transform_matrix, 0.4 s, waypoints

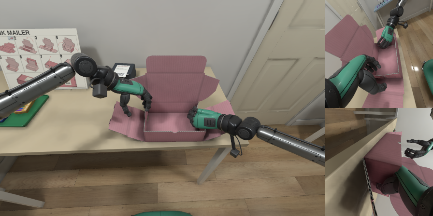R 513 -164 810, 82 4 -57, -5 100 0, 0, tips 10 42 124, 21 58 126, 3 54 125, -12 53 121, -28 52 109. L 467 74 914, -9 -5 -99, -40 91 -1, 50, tips 15 -14 124, 21 -79 125, 3 -79 125, -12 -79 122, -28 -81 110. Base. Head -2 41. Camera 137 -1 1289, 67 -3 -74, -3 -100 1
right matrix: -0.569 -0.051 0.821 0.513 -0.025 0.999 0.045 -0.164 -0.822 0.005 -0.570 0.810; gripper: 0.000; thumb: 0.010 0.042 0.124; index: 0.021 0.058 0.126; middle: 0.003 0.054 0.125; ring: -0.012 0.053 0.121; little: -0.028 0.052 0.109
left matrix: -0.910 -0.404 -0.091 0.467 -0.401 0.915 -0.049 0.074 0.103 -0.008 -0.995 0.914; gripper: 0.050; thumb: 0.015 -0.014 0.124; index: 0.021 -0.079 0.125; middle: 0.003 -0.079 0.125; ring: -0.012 -0.079 0.122; little: -0.028 -0.081 0.110
base: 0.000 0.000 0.000
head: -0.032 0.709

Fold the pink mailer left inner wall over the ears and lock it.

right matrix: -0.559 -0.063 0.827 0.514 -0.033 0.998 0.053 -0.164 -0.829 0.002 -0.560 0.798; thumb: 0.016 0.057 0.119; index: 0.020 0.046 0.122; middle: 0.004 0.049 0.123; ring: -0.012 0.053 0.120; little: -0.028 0.051 0.109
left matrix: -0.739 -0.659 -0.136 0.470 -0.644 0.752 -0.140 0.107 0.195 -0.016 -0.981 0.933; index: 0.021 -0.078 0.125; ring: -0.012 -0.080 0.121; little: -0.027 -0.082 0.110
head: -0.034 0.709
